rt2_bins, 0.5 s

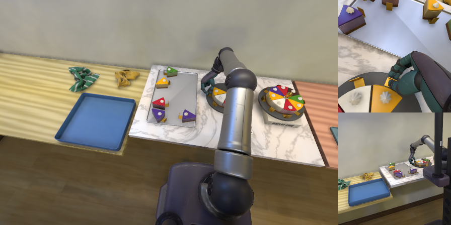R 638 3 39, -36 -32 -87, -2 94 -34, 5, tips 14 36 124, 23 57 125, 6 57 125, -10 41 59, -22 40 54. Base. Camera 12 164 740, 53 8 -85, 15 -99 0

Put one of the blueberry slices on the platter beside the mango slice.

0 102 151 156 126 116 129 236 128 128 128 128 129 128 128 129 129 128 128 129 127 128 129 128 128 128
